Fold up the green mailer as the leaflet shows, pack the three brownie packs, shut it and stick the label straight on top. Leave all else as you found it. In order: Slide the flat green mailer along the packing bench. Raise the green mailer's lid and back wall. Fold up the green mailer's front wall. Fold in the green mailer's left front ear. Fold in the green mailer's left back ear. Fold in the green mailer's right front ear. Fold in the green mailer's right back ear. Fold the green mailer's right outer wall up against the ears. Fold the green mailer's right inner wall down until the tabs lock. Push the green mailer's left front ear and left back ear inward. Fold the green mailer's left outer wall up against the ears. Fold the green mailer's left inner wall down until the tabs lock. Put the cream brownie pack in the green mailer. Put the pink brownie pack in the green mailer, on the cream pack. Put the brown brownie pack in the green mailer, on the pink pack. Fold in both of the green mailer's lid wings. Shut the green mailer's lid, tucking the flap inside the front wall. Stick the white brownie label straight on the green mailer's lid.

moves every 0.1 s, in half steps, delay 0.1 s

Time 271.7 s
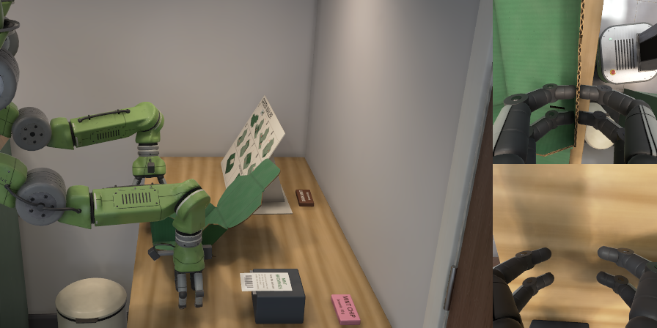C522 R477716559500600500482500598056t518464637i518536636m482536636r482464636e403644539 L444701645506596472402500481000t519509629i518495629m482494630r482509630e369641634

R498496513 L500526487515500503500
R496494517 L499526490515500503500
R495488522 L499522490515500503500
R492480528 L499520490514500501500
R493466532 L499514496510500499500
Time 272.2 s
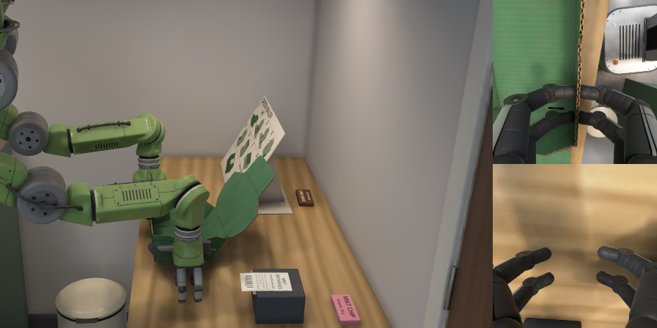C522 R477715563500600500482500598055t518464637i518536636m482536637r482464636e403644540 L445708642503599486402500481000t519509629i518495629m482494630r482509630e368644632

R491454536 L497508497506500500500
R491446545506502500500i500501500
R488444554514502501500
R488450563527500501500 L499500498
R487462566537500503500
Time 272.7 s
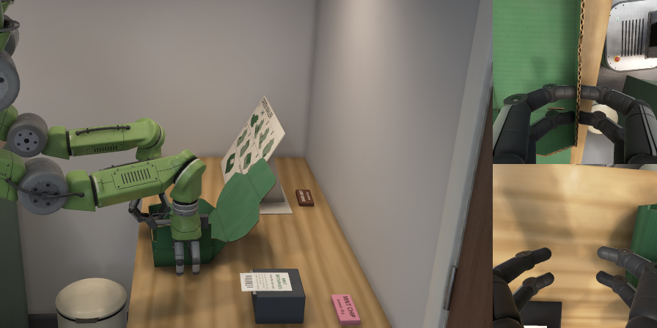C522 R474702576501600506483494598055t518464637i518535636m482536637r482464636e403640542 L445710642503599489402501481000t519509629i518495629m482494630r482509630e368644631

R484476568546500505500
R486488570552502506500i500502500
R486500567555502506500
R487510566554502504500
R486518564544502502500
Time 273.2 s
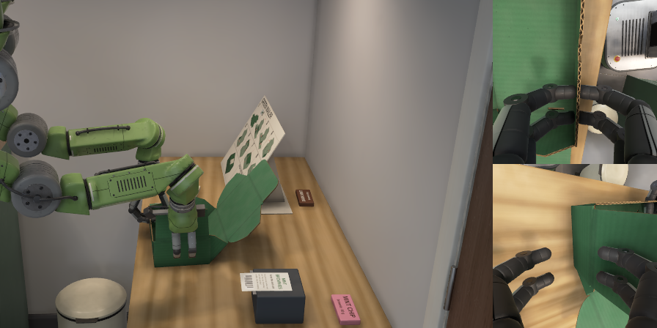C522 R471698595497588548485452587056t518464637i518536636m482536637r482464636e400640540 L445710642503599489402501481000t519509629i518495629m482494630r482509630e368644631

R488526560527502501500
R489530549496500498500
R492530533472500495500i500506502
R494518518475502495500
R495512507487502498500i500506503
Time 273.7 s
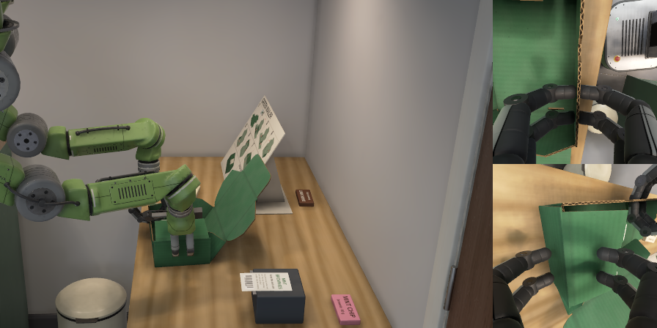C522 R469703607498585552485448584054t518464637i518534633m482536636r482464636e401644541 L445710642503599490402501481000t519509629i518495629m482494630r482509630e368644631

Ri500505504
hold
R496508498496500498500m500500499
Ri500502503
Ri500502503
